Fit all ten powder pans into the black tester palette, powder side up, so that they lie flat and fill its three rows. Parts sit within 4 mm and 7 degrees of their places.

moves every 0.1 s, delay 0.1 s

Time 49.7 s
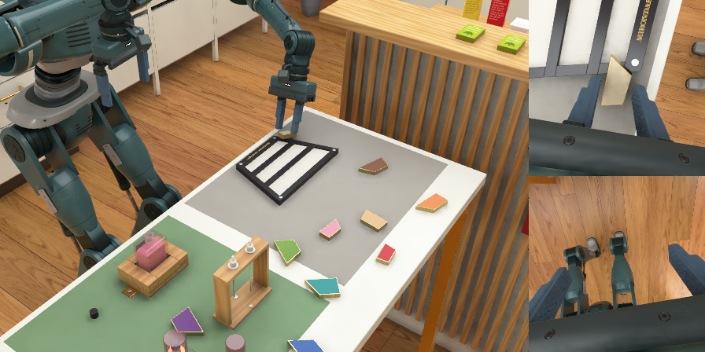C537 R425670541500600501450501414110e362628500 L512723581486592464419510558036e484660665

hold
L500501499
hold
hold
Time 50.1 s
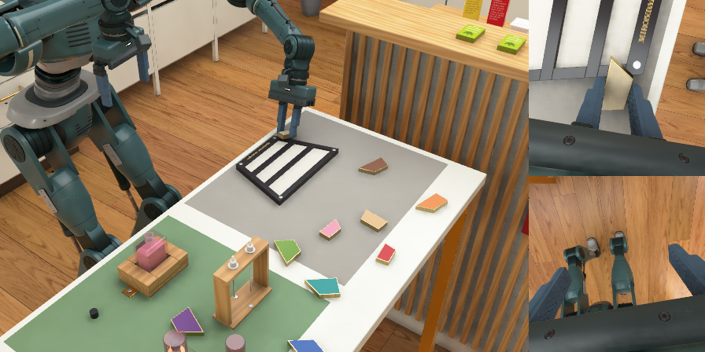C537 R425670541500600501450501414110e362628500 L512725580486592464419510558026e484661664

L499496500
L499491499501500499500
L499486498505500497500
L498485495510500496500
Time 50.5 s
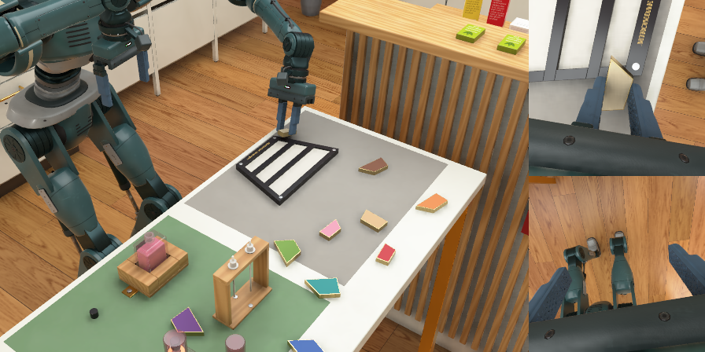C537 R425670541500600501450501414110e362628500 L512722580487593465419510558026e484660664

L495486488515500494500
L492490483519500493500
L490498480518499493500
L491504479515499494500
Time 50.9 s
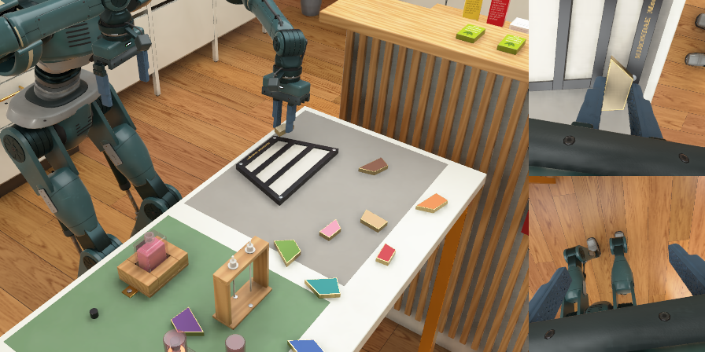C537 R425670541500600501449501414110e362628500 L509717574495599487420504559026e482654651

L493506484510500496500
L495505491505500498500
L498503497
hold
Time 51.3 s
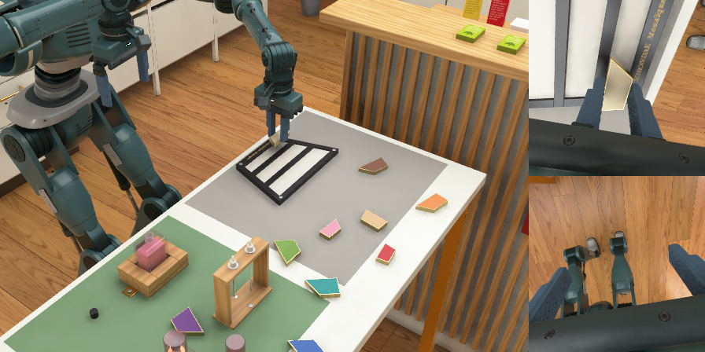C537 R425670541500600501450501414110e362628500 L507720569500600500419500559026e476653637

L500500499
hold
hold
L500503500
L500507499
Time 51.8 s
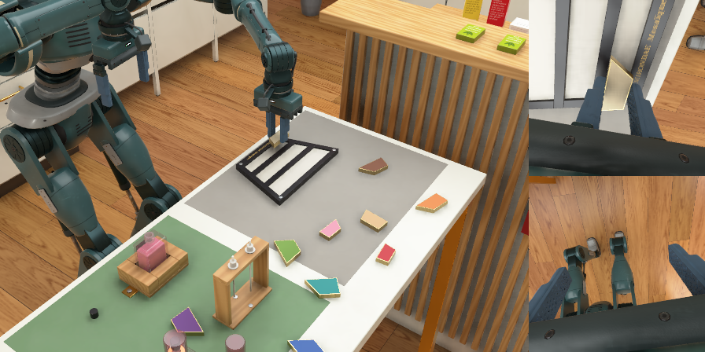C537 R425670541500600501450501414110e362628500 L507720568500600500419500559026e476654636

Re500501500 L500508499e498501496
L499508500
L500506501
L501505501500500501500
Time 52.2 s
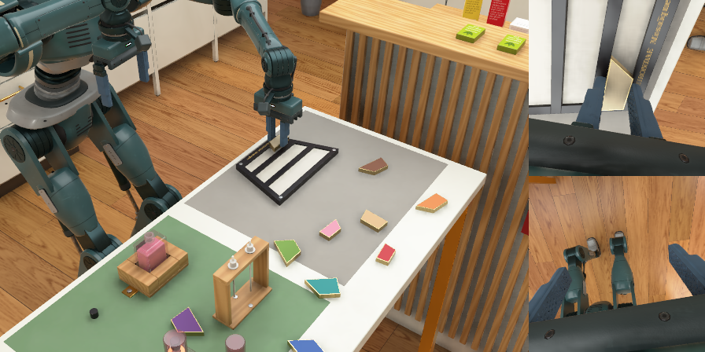C537 R425670541500600501449501414110e362628500 L506723568500600500419500559026e476654635

L501504500
L499504500500500500510
L500502500500500500504
L500500501
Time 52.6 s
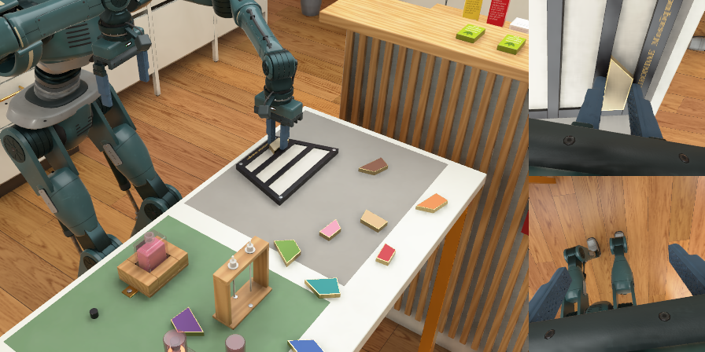C537 R425670541500600501450501414110e362628500 L507725568499600500419500559029e476656635

L500496500
L499490500
L494483502500501499500
L487476504500502499511
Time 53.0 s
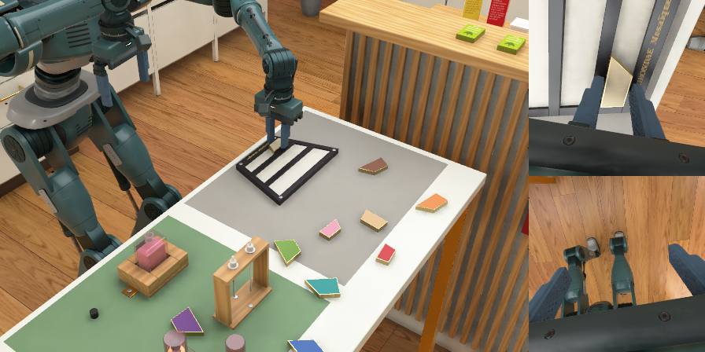C537 R425670541500600501450501414110e362628500 L506723568499600500419499559030e476655635

L479468505500503500500
L474464506500503500500e505474515
L476467506500503500500
L480474506501503500500
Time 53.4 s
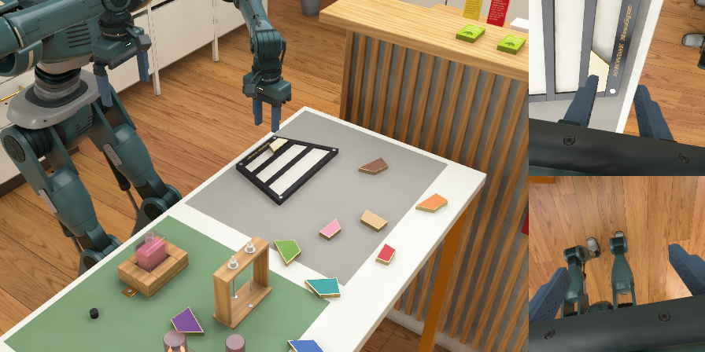C537 R425670541500600501450501414110e362628500 L498710570500600499422501562041e478646642

L487484503
L493491501
L497496501
hold
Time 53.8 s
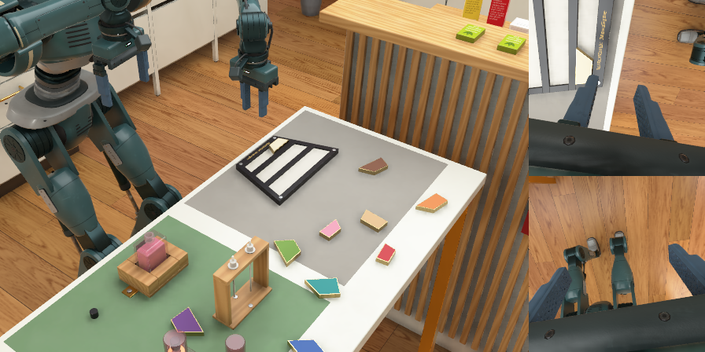C537 R425670541500600501450501414110e362628500 L492702572501600500423500564041e479641645

L500500500
hold
R500499500 L500499499
R500495500e500495500 L500495500e500494500
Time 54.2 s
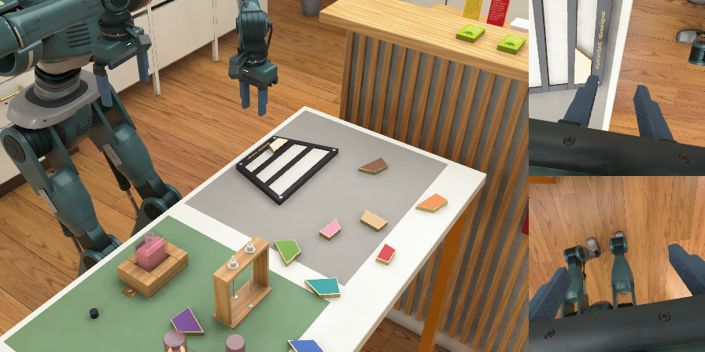C537 R425670541500600501450501414110e362628500 L492702572500600500423500564041e479641645

R500487500e500486500 L500487500e500485500
R500480500e500479500 L500480500e500479501
R500478500e500478500 L500478500e500478500
R500481500e500481500 L500482500e500481500
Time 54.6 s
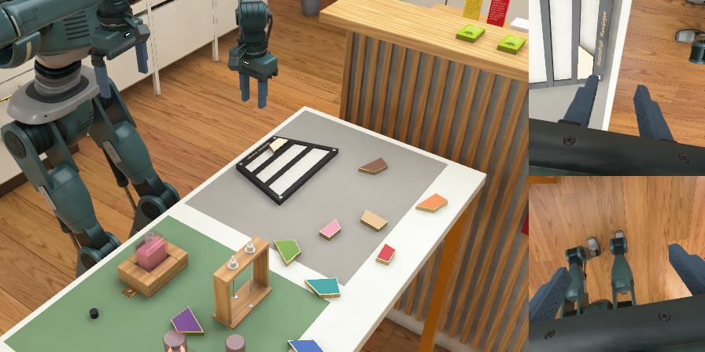C537 R425663541500600501450501414110e362623500 L492695572500600500423500564041e479635645

R500490500e500489500 L500490500e500489500
R500497500
hold
hold
